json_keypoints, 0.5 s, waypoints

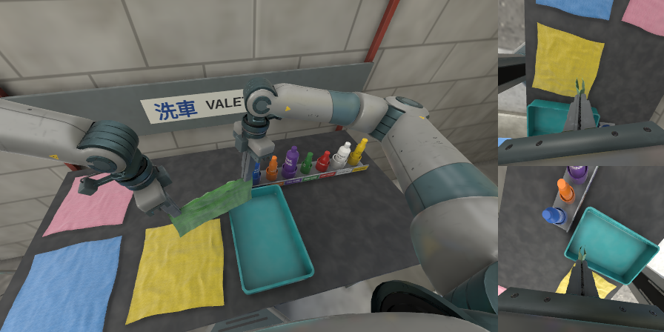R 507 -87 212, -5 14 -99, -94 -34 0, 2. L 428 129 211, 6 -13 -99, 94 34 1, 2. Base. Head -12 48. Camera 133 -16 685, 65 -14 -75, -21 -98 0
{"right": {"points": [513.2, -103.6, 330.5, 517.6, -83.4, 211.8, 496.5, -91.1, 211.8]}, "left": {"points": [421.3, 144.2, 329.4, 438.5, 132.9, 210.7, 417.5, 125.2, 210.5]}, "base": [0.0, 0.0, 0.000], "head": [-0.209, 0.837]}

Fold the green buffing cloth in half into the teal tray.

{"right": {"points": [520.3, -159.6, 330.9, 517.4, -140.4, 212.0, 501.4, -152.4, 212.1]}, "left": {"points": [360.6, 52.5, 329.1, 379.4, 45.1, 210.3, 363.3, 33.2, 210.2]}, "base": [-0.1, 0.1, 0.000]}
